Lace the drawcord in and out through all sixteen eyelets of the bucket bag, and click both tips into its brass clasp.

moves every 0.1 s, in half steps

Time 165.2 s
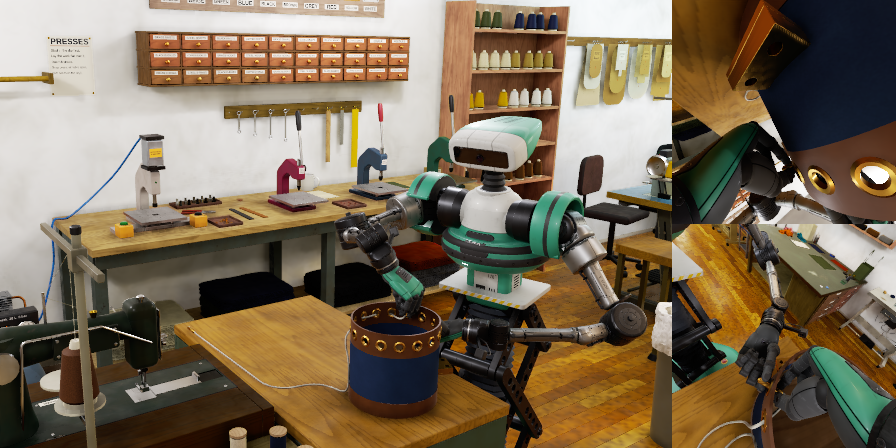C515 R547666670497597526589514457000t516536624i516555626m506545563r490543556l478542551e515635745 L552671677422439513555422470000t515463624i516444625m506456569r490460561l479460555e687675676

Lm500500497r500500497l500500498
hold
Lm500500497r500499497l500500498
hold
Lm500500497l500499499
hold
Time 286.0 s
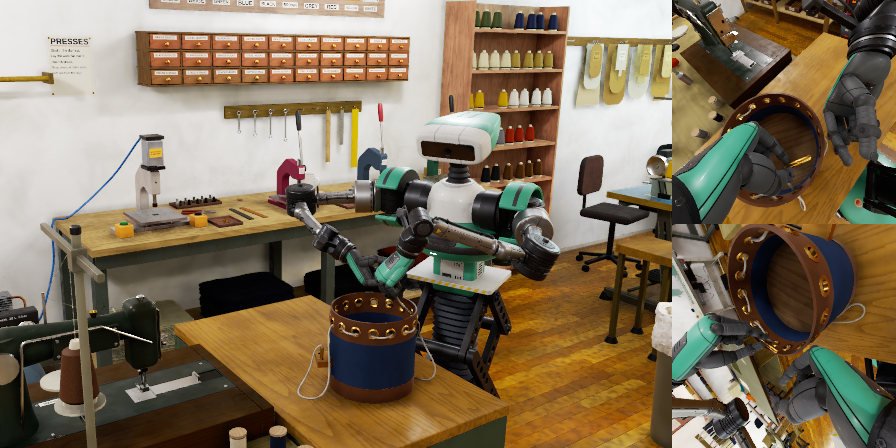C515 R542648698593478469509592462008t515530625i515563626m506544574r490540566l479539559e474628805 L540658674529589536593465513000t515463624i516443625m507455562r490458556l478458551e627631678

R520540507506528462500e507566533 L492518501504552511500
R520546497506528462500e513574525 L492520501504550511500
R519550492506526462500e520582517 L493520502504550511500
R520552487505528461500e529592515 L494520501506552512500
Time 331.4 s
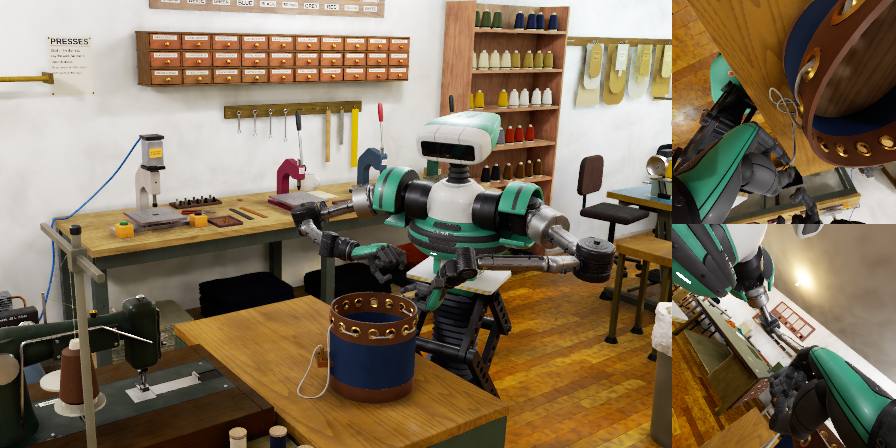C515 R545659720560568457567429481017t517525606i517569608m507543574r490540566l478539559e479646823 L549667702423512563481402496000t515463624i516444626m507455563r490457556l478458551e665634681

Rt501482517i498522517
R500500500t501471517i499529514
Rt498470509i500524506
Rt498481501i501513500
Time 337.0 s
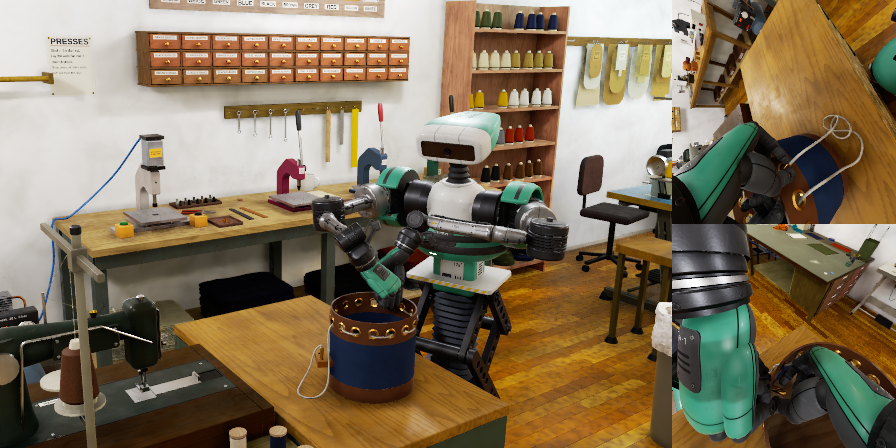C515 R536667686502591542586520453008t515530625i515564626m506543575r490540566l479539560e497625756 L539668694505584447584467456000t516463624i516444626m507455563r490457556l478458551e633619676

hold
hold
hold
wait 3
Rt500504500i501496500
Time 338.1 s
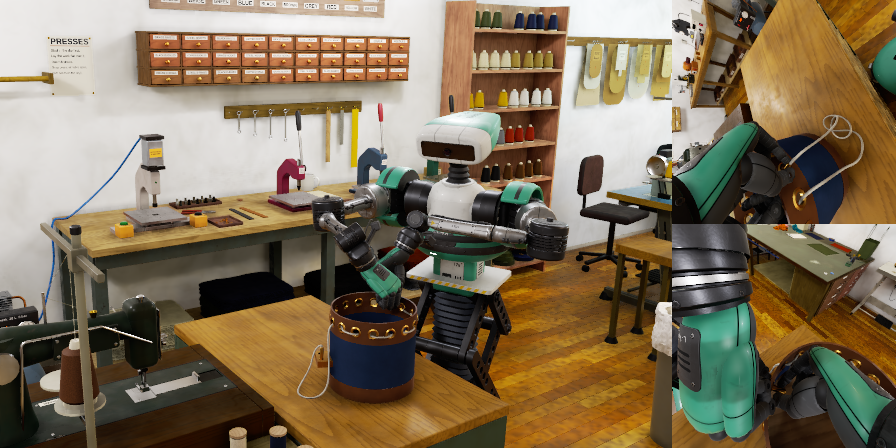C515 R536667686502591542586520453000t515536625i516558626m506543575r490540566l479539560e496625756 L539668694505584447584467456000t516463624i516444626m507455563r490457556l478458551e633619676

Rt500504498i500495498m500500499
Rt501509496i501491496m500500498r500500498l500500498
Rt501513494i502487494m500500497r500500497
Rm500500497l501500497
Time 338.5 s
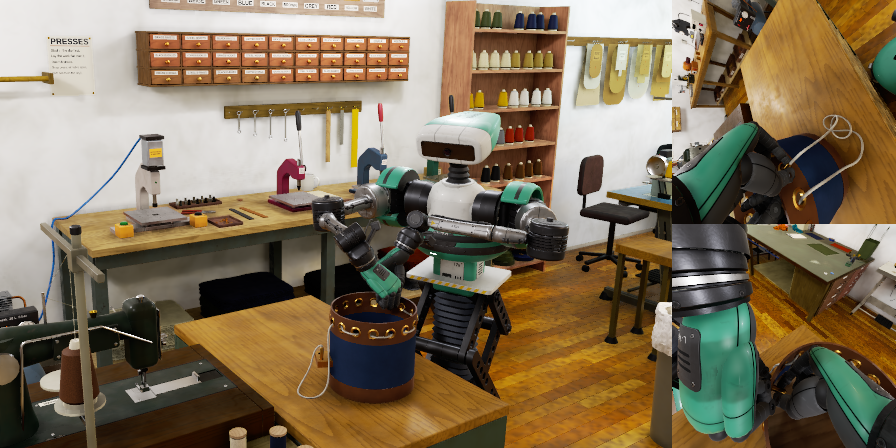C515 R536667686502591542586520453000t515537624i516556626m506543573r490540565l479539559e496625756 L539668694505584447584467456000t516463624i516444626m507455563r490457556l478458551e633619676

Rt501513496m500500497r500500497l501501497
Rm500500497r500500497 Lt500491497i502511496
Rm500500497l501500498
Rm500500497r500500497l500500498
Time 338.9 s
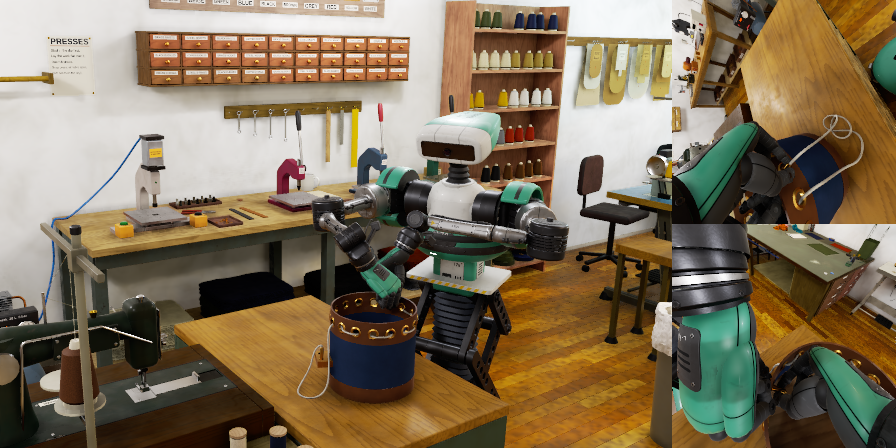C515 R536667686502591542586520453000t515537624i516556625m506544570r490540561l479540556e496625756 L539668694505584447584467456000t515463624i516444626m507455563r490457556l478458551e633619676

hold
Rm500500497r500501497l500500498
hold
Rm500500497r500501498l500501498
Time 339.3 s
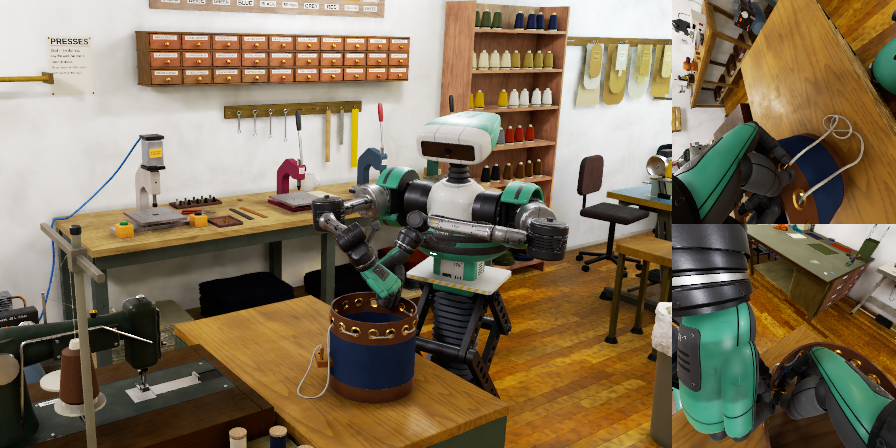C515 R536667686502591542586520453000t515537624i516556625m506544567r490541558l479540553e496625756 L539668694505584447584467456000t515463624i516444626m507455563r490457556l478458551e633619676

hold
Rm500501497r499501498
Rt501510497i502490497m500501498
Rt500504499i500496499m500500501r500501500
Rt500499500i500501500r501499501
hold
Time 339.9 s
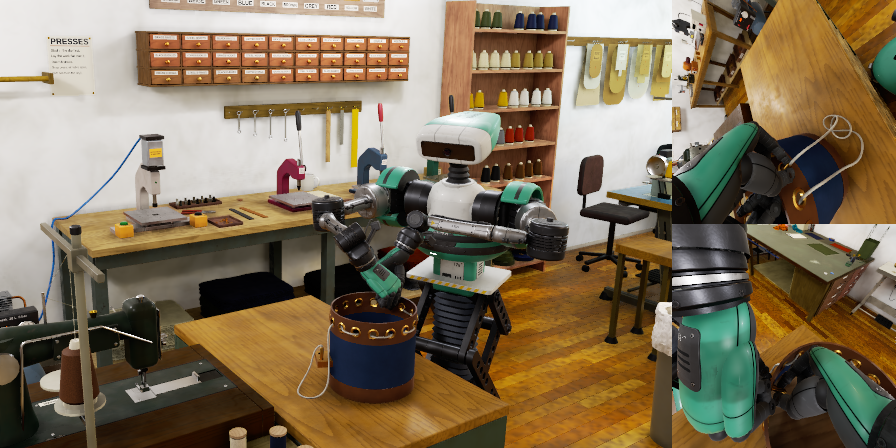C515 R536667686502591542586520453000t515537625i516557626m506544564r490542556l478541552e496625756 L539668694505584447584467456000t515463624i516444626m507455563r490457556l478458551e633619676

Rt500498500i500502500
Rt500498500i500502500
Rt500497500i499504500
Ri499503500
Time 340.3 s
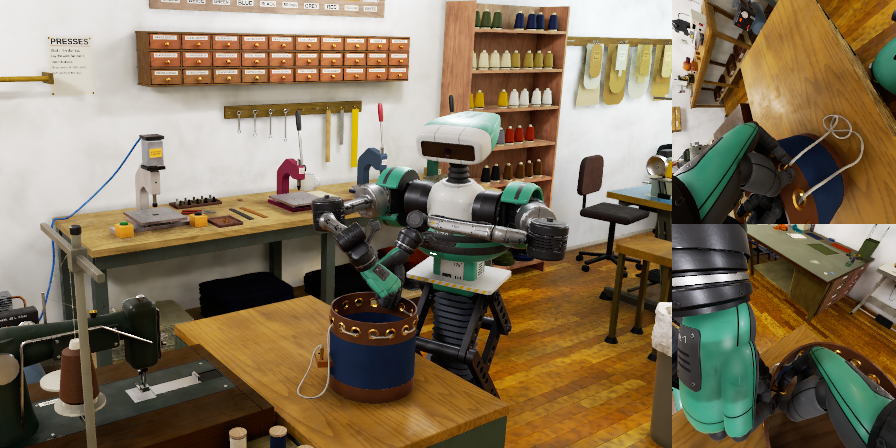C515 R536667686502591542586520453003t515534625i516559626m506544565r491541557l478541552e496625756 L539668694505584447584467456000t515463624i516444626m507455563r490457556l478458551e633619676

Rm500500502r499499502l500499502
Rm500501504r499501504l500498505
Rm500501504r499500505l500499505
Rm500501504r500500503
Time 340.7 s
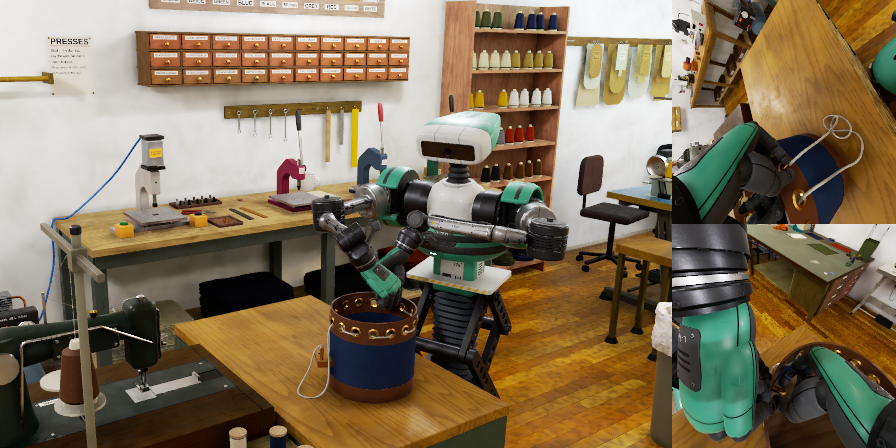C515 R536667686502591542586520453006t515532625i515561626m506544568r490541560l478539555e496625756 L539668694505584447584467456000t515463624i516444626m507455563r490457556l478458551e633619676

Rm500500502r500500502
Rm500500502r500500502l501500502
Rm500500502
Rt500503500i501496500m500499504r500499503l501500502
Rt500506500i501494500
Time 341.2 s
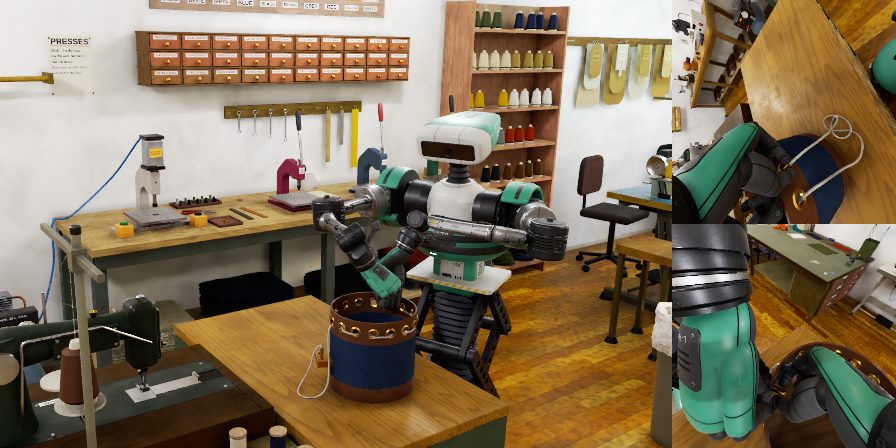C515 R536667686502591542586520453006t515532625i515561626m506545572r490541564l479539558e496625756 L539668694505584447584467456000t515463624i516444626m507455563r490457556l478458551e633619676

R498498499i501494500r500500502l500500501
Rt500506500i501493500
Rt500503499i500495499
Rt500508497i501491496m500500498r500500498l500500499
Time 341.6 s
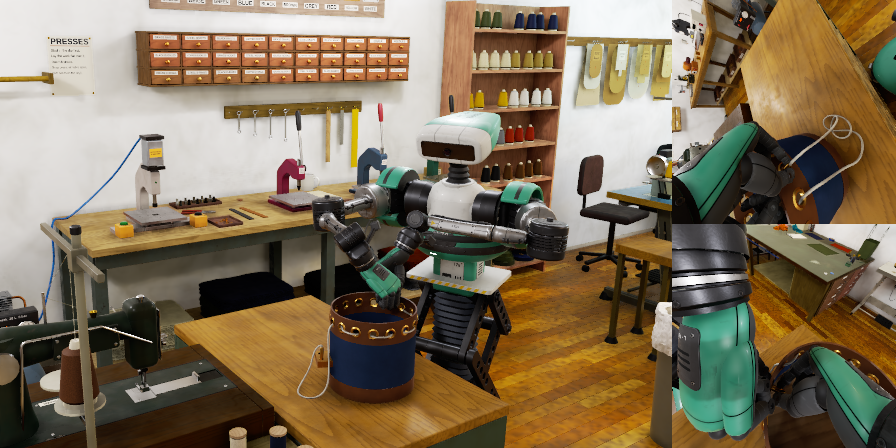C515 R536667686502591542586520453000t515536625i516557627m506544575r490540566l479539560e497625756 L539668694505584447584467456000t515463624i516444626m507455563r490457556l478458551e633619676

Rt501512495i502487494m500500497r500500497l501500497
Rt501514495
Ri502487495m500500497r500500497
Rm500500497r500500497l501500498
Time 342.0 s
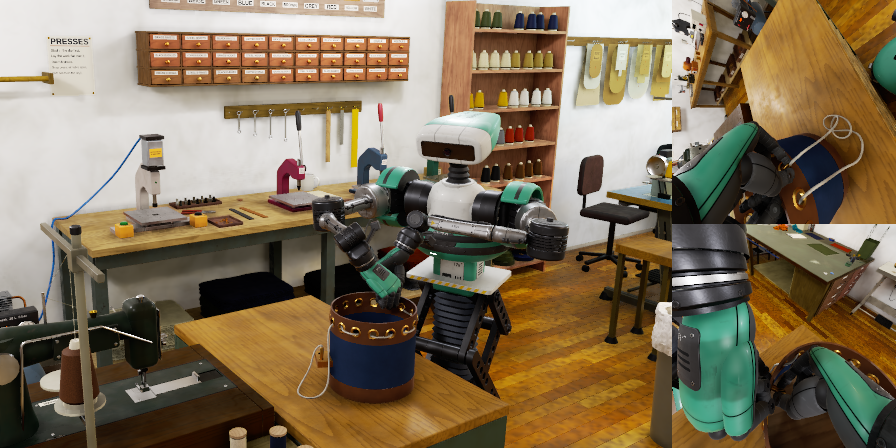C515 R536667686502591542586520453000t515537624i516555625m506544572r490540563l479539557e497625756 L539668694505584447584467456000t515463624i516444626m507455563r490457556l478458550e633619676

Rm500500497l500500498 Lt502490497
Rm500500497r500500497l500500498
Rm500500497l500500498
hold
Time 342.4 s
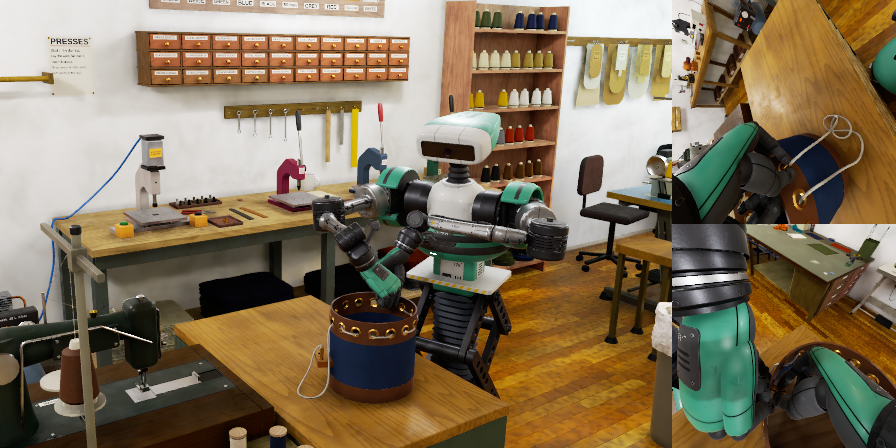C515 R536667686502591542586520453000t515537624i516555625m506544568r490540560l479539554e497625756 L539668694505584447584467456000t515463624i516444626m507455563r490457556l478458551e633619676

Rm500500497r500501497l500501498
hold
hold
Rm500501497r499501499l500501499 Lt501495499i501506498
Lt500499500i500501500
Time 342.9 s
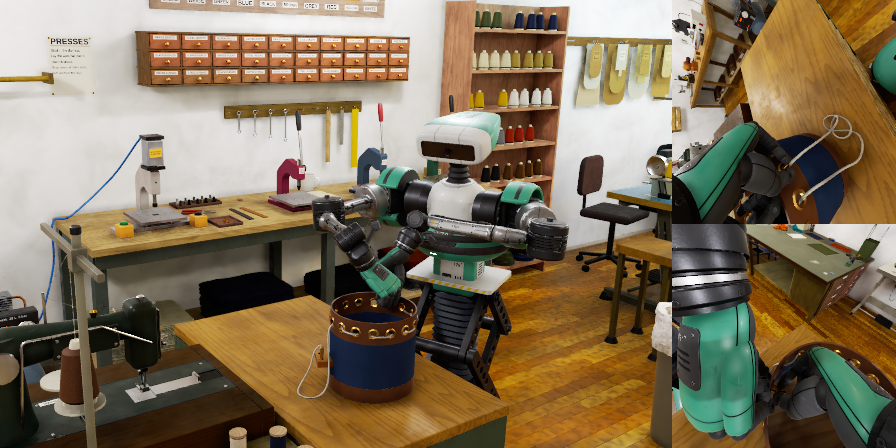C515 R536667686502591542586520453000t515537624i516555625m507544565r490541557l478541552e497625756 L539668694505584447584467456000t515464624i516444626m507455563r490457556l478458551e633619676

Lt500501500i500499500
Rr500501499l500501499 Lt500501500i500498500
Lt500502500i500498500
Lt500503500i499498500
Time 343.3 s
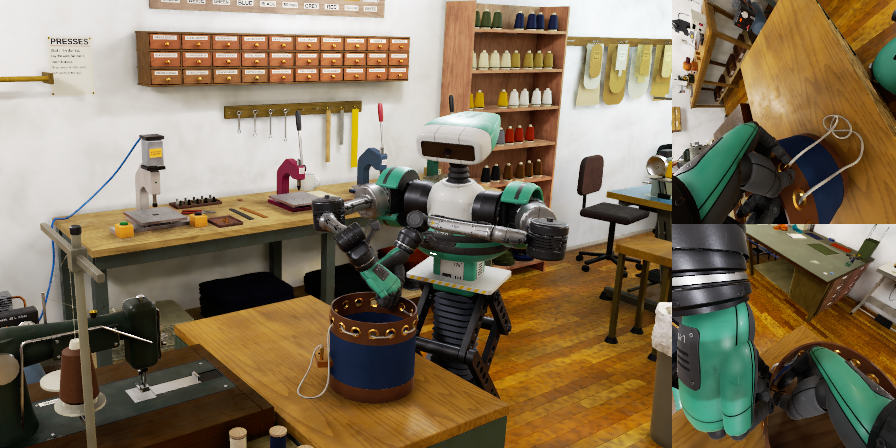C515 R536667686502591542586520453000t515537624i516556625m507545563r490542556l478542551e497625756 L539668694505584447584467456002t515465624i516442626m507455563r490457556l478458551e633619676

Li499497500
Lt500501500i499497500m500500502r500502502l500501502
Lm500503504r500501504l500501503
Lm500501507r500502507l501502506
